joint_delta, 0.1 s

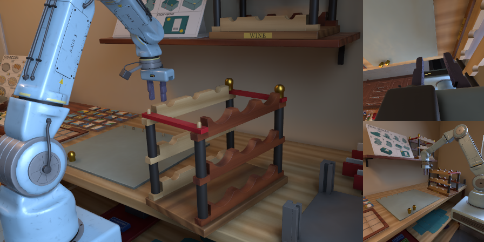R joints 1 24 17 101 -26 66 1, 536 95 234, 1 0 -100, 1 -100 0, 37. Torso joints 585. Camera -258 -655 492, 74 60 -30, 61 -79 -6

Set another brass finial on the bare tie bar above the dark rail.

R448506504540508447582500
